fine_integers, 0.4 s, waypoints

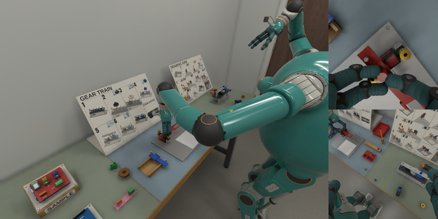R 288 -199 405, 45 44 -78, 61 -79 -9, 126, tips 0 -75 146, 12 74 147, -12 74 147. L 463 398 60, -1 0 -100, 73 -68 -1, 0, tips 0 11 130, 12 -12 131, -12 -1 127. Base. Camera 30 897 589, 57 -64 -51, -76 -65 -2
28765,-19912,40531,-25804,-8313,-8582,12610,0,-7490,14558,1151,7363,14674,-1152,7363,14674,46297,39784,6013,-28751,-12567,129,20,0,1087,12998,1152,-1222,13128,-1151,-64,12670,0,0,0

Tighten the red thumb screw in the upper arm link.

28718,-19866,40565,-25805,-8316,-8588,12610,0,-7487,14559,1152,7360,14675,-1151,7360,14675,46532,39756,6026,-21786,-22545,82,1022,0,1638,12933,1151,-1786,13132,-1152,-641,12664,-4,0,1
